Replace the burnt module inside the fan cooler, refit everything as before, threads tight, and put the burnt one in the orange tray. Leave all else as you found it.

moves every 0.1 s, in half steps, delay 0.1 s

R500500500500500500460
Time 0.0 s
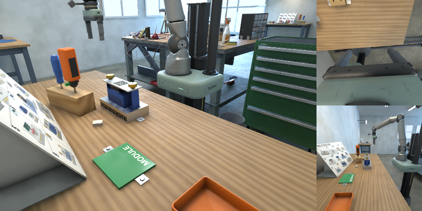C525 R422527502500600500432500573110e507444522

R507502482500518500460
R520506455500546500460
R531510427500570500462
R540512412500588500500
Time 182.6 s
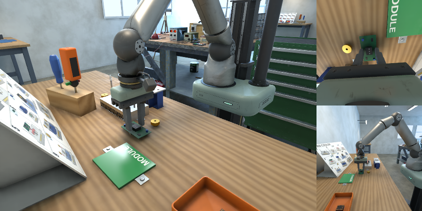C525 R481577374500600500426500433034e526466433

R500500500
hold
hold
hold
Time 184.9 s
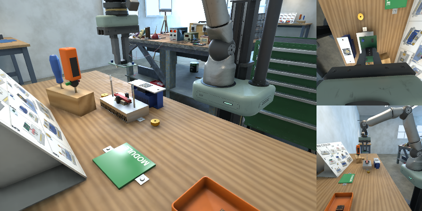C525 R470534400500600499426500433019e537451456

R480560547
R489582528
R493592514
R498580504
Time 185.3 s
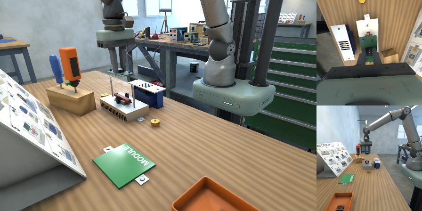C525 R466546411501600500426500433019e534451458

R500556500
R500528500
R500508500
hold
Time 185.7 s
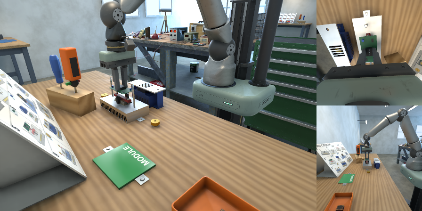C525 R466559411500600500426500433019e529454455

hold
R500510498
R502520498
R500524498
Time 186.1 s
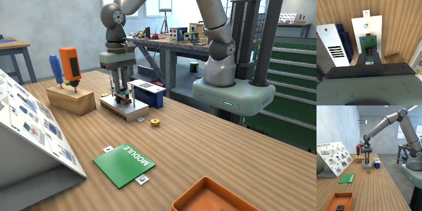C525 R466561411500600500426500433019e529454455

R500520500
R500524500
R500532500
R500530500
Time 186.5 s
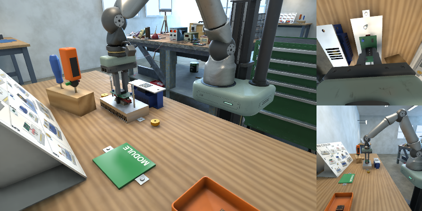C525 R466563411500600500426500433019e528455454

hold
hold
R500516500
R500510500
R500502500
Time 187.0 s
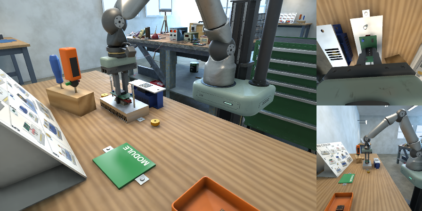C525 R466563411500600499426500433019e528455454

R500496500
hold
R500494500
hold
hold
R500500500500500500500
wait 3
R500500500500500500515
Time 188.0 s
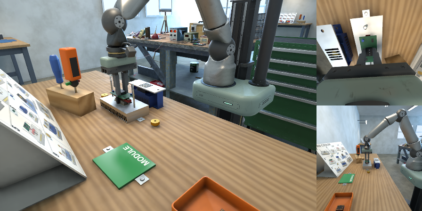C525 R466563411500600499426500433019e528455454

hold
hold
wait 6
R502500500
R502500500502500500500
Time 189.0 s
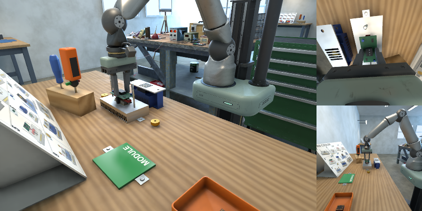C525 R466563411500600499426500433034e528455454

hold
hold
R498472500500500500540
R500446502500500500540
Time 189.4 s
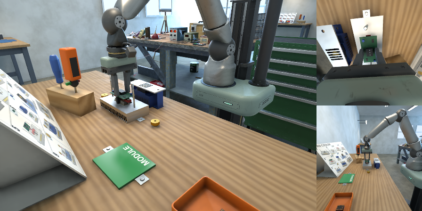C525 R466563411500600501426500433036e528455454

R508448510500500500525
R517466519
R535490532
R550508544
